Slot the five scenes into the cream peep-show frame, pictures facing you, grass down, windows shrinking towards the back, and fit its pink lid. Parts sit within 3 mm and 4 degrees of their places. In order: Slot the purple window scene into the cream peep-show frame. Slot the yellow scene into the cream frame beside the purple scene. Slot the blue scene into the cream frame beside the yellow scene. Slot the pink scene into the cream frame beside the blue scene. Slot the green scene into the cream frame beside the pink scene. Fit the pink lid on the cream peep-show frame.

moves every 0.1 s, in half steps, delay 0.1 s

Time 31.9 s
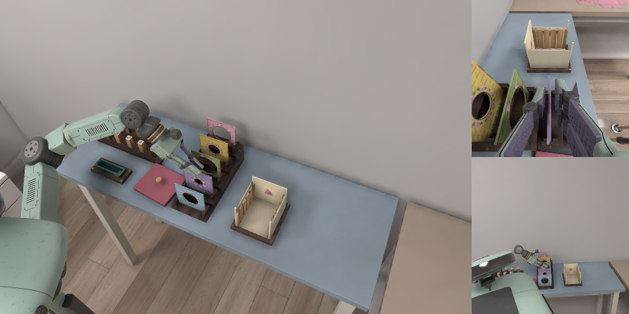C551 R458741430568566467456500410014e333737444

R500512500
hold
hold
R500500500500500500486
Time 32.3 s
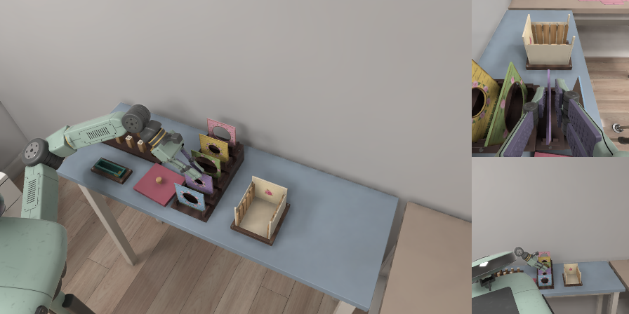C551 R458745430568566467456500410014e332739444

hold
hold
hold
hold
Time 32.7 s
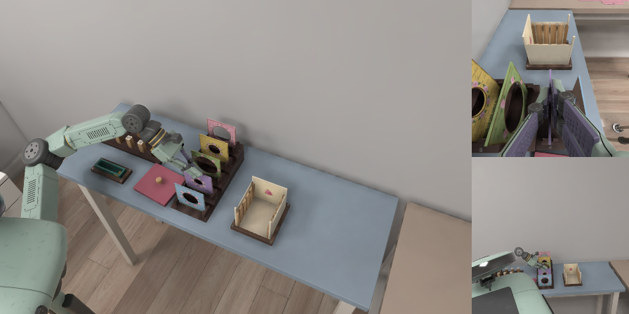C551 R458745430568566467456500410003e332739444

hold
hold
hold
R500476500
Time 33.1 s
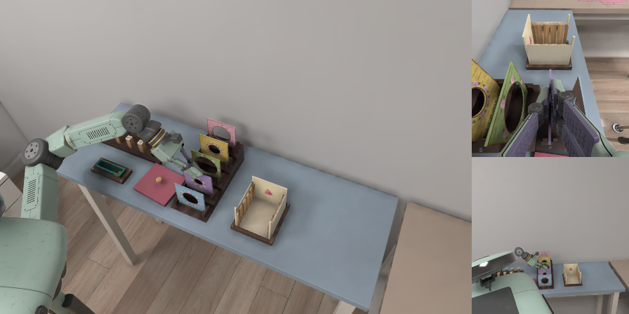C551 R458745430568566467456500410002e332739444

R504450500
R520424495
R541414491
R567418485
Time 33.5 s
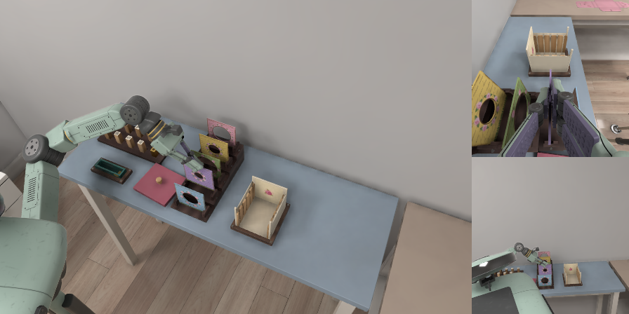C551 R460734430568566467456500410002e336734444

R589432480
R604448475
R610462474
R612476474
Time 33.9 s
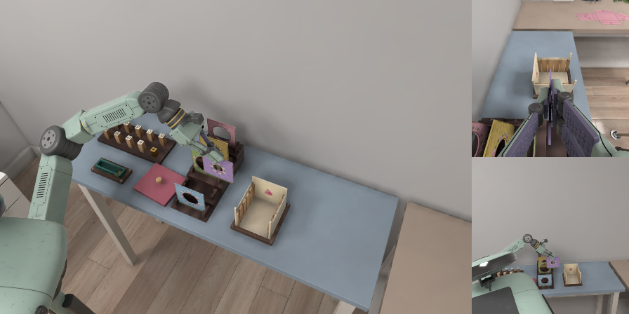C551 R479720425567566466456499410002e354722442

R612486474
R612498474
R609504476
R591510480
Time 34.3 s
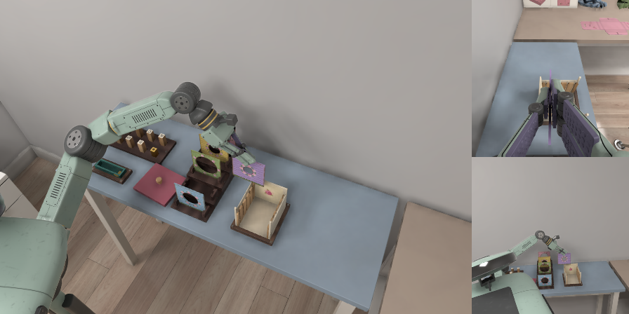C551 R502718420567566466456499410002e377717437

R567514485
R536512494
hold
hold
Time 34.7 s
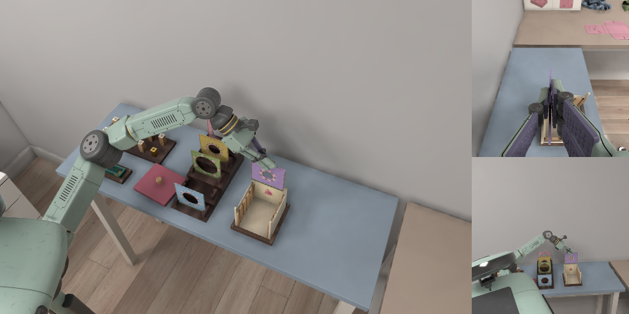C551 R514719417568566467456500410002e390717432

hold
hold
R500522502
R502542500
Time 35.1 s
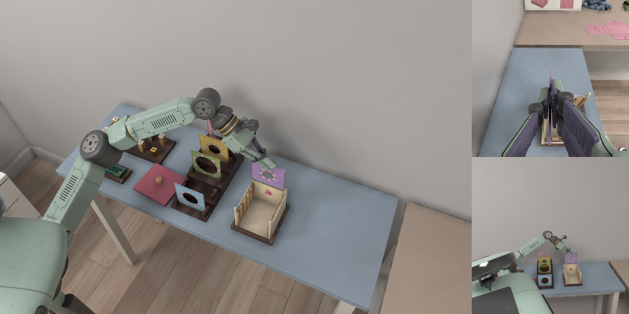C551 R514720417568565467456500410002e390717432

R502548502
R500538500
R498530500
R500530500
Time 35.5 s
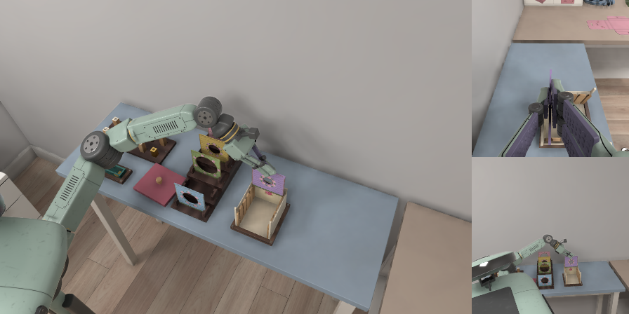C551 R514728417568566467456500410002e388721434

R500542500502500500500
R500554498506500498500
R498564496508500495500
R498564496510500495500
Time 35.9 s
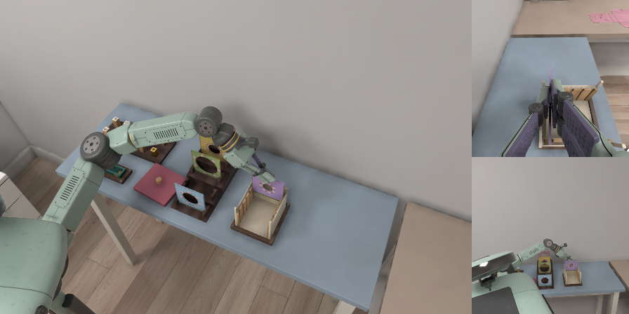C551 R514736417568566468456502410002e386725437

R498556498
R498540500
R500524500
hold
